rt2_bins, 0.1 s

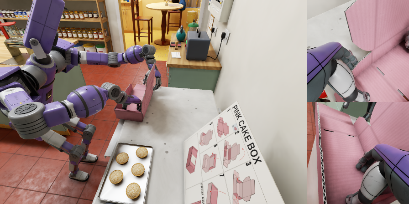R 580 -58 17, 1 0 -100, 67 74 1, 64, tips 15 6 124, 21 85 125, 4 85 125, -12 87 122. L 642 161 52, -36 -30 -88, -89 38 24, 63, tips 15 -8 124, 21 -86 125, 4 -86 125, -12 -86 122. Base. Camera 777 -663 593, -10 77 -63, 99 13 0

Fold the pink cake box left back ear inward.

0 128 128 128 128 128 128 85 128 128 128 128 128 128 128 128 128 128 128 128 117 124 128 126 122 137 86 128 128 128 128 128 128 128 128 128 128 128 128 128 128 128
